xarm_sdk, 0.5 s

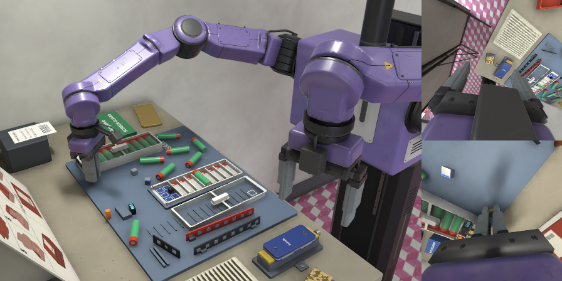R 645 -349 835, -1 0 -100, 77 64 -1, 11. L 522 255 1067, 0 0 -100, 27 -96 0, 94. Base. Camera 990 600 1505, -52 -68 -51, -80 61 0
right.set_servo_cartesian([644.7, -348.8, 835.0, -179.7, -0.1, 129.5])
right.set_gripper_position(103)
left.set_servo_cartesian([522.2, 255.5, 1067.3, 180.0, 0.2, 15.8])
left.set_gripper_position(850)
base.move(0.0, 0.0, 0.0)

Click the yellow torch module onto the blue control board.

right.set_servo_cartesian([619.2, -310.6, 866.9, -179.8, 0.1, 98.0])
right.set_gripper_position(2)
left.set_servo_cartesian([522.2, 255.6, 1067.3, 180.0, 0.2, 15.8])
